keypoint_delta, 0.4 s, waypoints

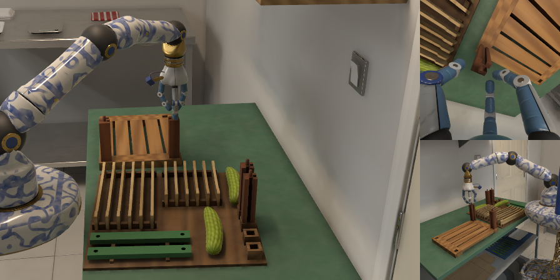R -98 762 1826, -1 100 7, -15 -7 99, 40, tips 0 -57 147, 12 7 147, -11 7 147. Base. Camera 956, 1 43 90, 100 -2 0

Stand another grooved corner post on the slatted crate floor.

R523464463492500502511501494t500501499i501500500m500501500 B500500500
